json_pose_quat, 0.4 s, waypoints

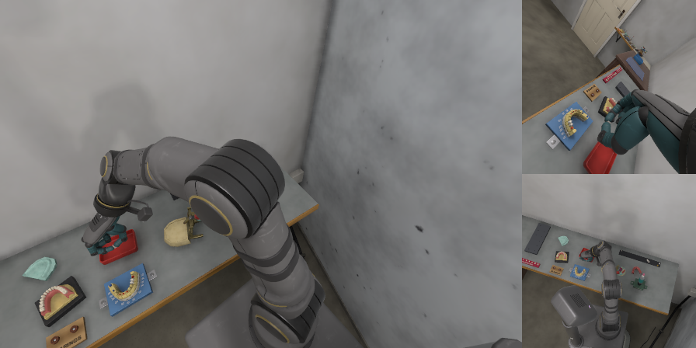R 404 222 170, 0 -1 -100, 0 100 -1, 0, tips 14 31 90, 16 45 92, 6 37 57. Base. Head -39 48. Camera 1 109 688, 52 -43 -74, -63 -78 0
{"arm": {"position": [0.404, 0.222, 0.170], "rotation": [0.001, 0.000, -1.000, 0.005], "gripper": 0.000, "thumb": [0.014, 0.031, 0.090], "index": [0.016, 0.045, 0.092], "middle": [0.006, 0.037, 0.057]}, "base": [0.000, 0.000, 0.000], "head": [-0.682, 0.830]}

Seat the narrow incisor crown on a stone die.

{"arm": {"position": [0.370, 0.270, 0.086], "rotation": [0.002, 0.354, -0.935, 0.000], "thumb": [0.015, 0.033, 0.089], "index": [0.016, 0.042, 0.091], "middle": [0.005, 0.037, 0.057]}}
